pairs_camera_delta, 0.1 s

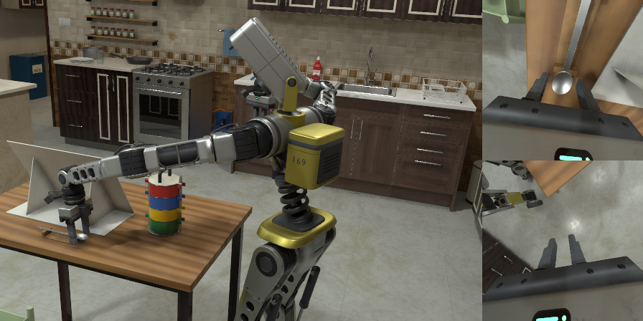R 73 -145 1885, -5 95 32, -76 -25 60, 24. L -524 248 1532, 4 95 30, 31 -29 90, 54. Base. Camera 786, 6 -94 -32

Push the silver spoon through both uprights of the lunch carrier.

L: position x=+0 y=+0 z=+0 grip=-40 | base forward=+0 left=+0 turn_left=+0.0
